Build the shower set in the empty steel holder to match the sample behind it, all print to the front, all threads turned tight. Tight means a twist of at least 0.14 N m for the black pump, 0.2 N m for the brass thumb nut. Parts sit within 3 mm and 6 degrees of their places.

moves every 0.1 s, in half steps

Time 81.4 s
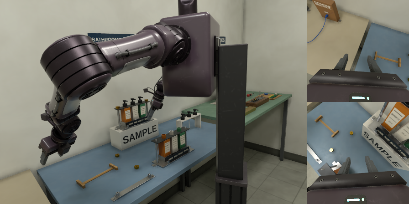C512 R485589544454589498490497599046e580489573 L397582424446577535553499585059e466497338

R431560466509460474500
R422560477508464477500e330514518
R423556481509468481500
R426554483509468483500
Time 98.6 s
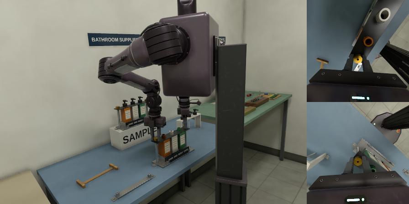C512 R543606547500600500480500402024e596484564 L496606505499600499585500448025e456505453

R497500497498612501500 L503500497499612498500e499502498
R497500497498612501500e495500504 L503500497499610498500e500498500
R497500497500612500500 L503500497499610498500e503500503
R497500497500612500500 L503500497499610498500
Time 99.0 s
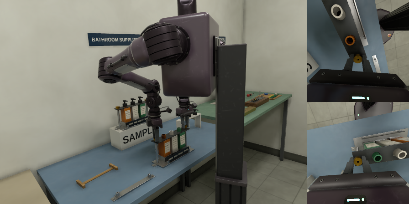C512 R543606547500600500414500449024e596485564 L496606505499600500519500402025e456505453

R498500499498604501500 L503500497499602498500
R499500498498564501500 L503500497499564498500e505484509
R499500498500524500500 L501500496500524500500
L499500498500504500500
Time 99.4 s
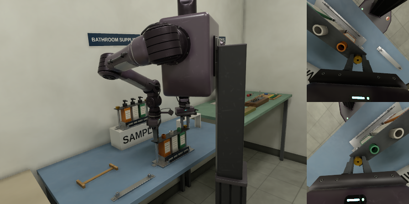C512 R543606547500600499401500486024e596485564 L497606505500600499479499402024e457501455

hold
L499500498500498500504
R499500498500500500512 L499500498500500500512
L499500498500500500500
hold
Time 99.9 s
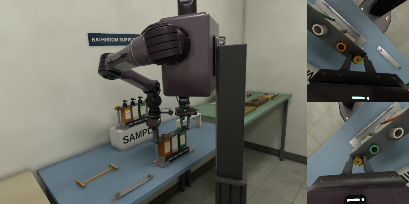C512 R543606547500600499401500486036e596485564 L496606505500600499479499402036e457501455

hold
R501498498500492500500 L503498495500492500500
R503498497501452502500 L503498495500454500500
R503498495501412502500 L501498498500412500500
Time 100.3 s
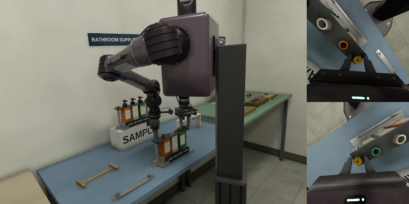C512 R543606547499600499407499462036e596484564 L497606505500600499503499400036e456503454

R501498496501394502500 L499498496501394502500
R499498498501390502500 L501500496501390502500
R501500498502390499500 L499500498500390500500
R501500498502390499500 L499498498500390500500
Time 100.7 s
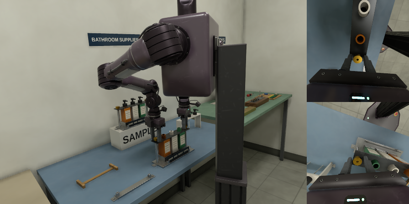C512 R543606547500600499456499410036e594483566 L496606505500600499569499428036e456511450

R501498498501390502500e499502502 L501498498501390502500
R501498498501390502500 L503500497501390502500e505516496
R501498498501390502500 L503500497500390500500e503500503
R501498498501390502500 L501498498500390500500e503500503
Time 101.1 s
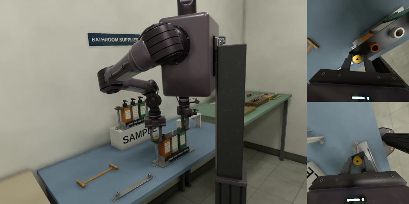C512 R543606547500600499537499407036e594483566 L497606505500600499600500503036e456514449

R499500498501390502500 L499498498500390500500e501498502
R501498498502390501500 L499498498501390502500e503500503
R501498498502390501500 L499498498501390502500e503500503
R501498498500390500500 L503498497500390500500e504498505
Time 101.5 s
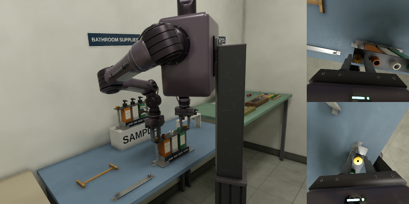C512 R543606547500600499597500474036e593482566 L496606505500600499557500582036e456515448

R501498498500390500500 L501498498500390500500e503502503
R499498498501390502500 L501498498500390500500e501496504
R501500498501390502500 L501500496500390500500e503500503
R501500498501390502500 L501498498501390502500e505502503
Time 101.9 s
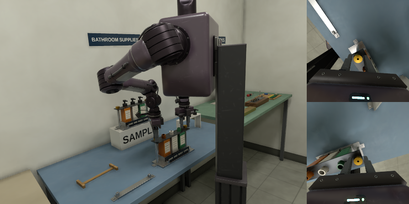C512 R543606547500600499584501554036e592482567 L497606505500600499478501597036e456514448

R501498498501390502500 L501498498500390500500e504500505
R501498498501390502500 L501498498500390500500e503502503
R501498498501390502500 L501500496500390500500e503500503
R501498498501390502500 L501500496500390500500e503500503
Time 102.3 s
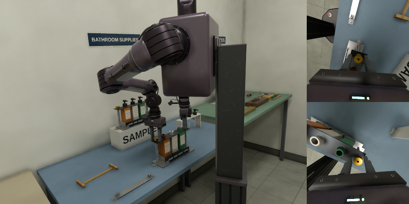C512 R543606547499600499516501599036e592481567 L497606505500600499413500549036e456515448

R501498496502390501500 L499498498500390500500e504498505
R501498496502390501500 L501498498500390500500e502494508
R501498498500390500500 L501498498500390500500
R502498499500398500500 L501498498500396500500e507518496
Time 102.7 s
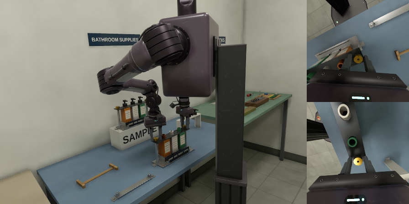C512 R543606547500600499438501579036e591481567 L497606505500600499405500469036e456515448

R501498498501436502500 L501498496500436500500
R501500498500476500500 L501500498500478500500
L501500498
R499498498500500500483 L501498498500500500483
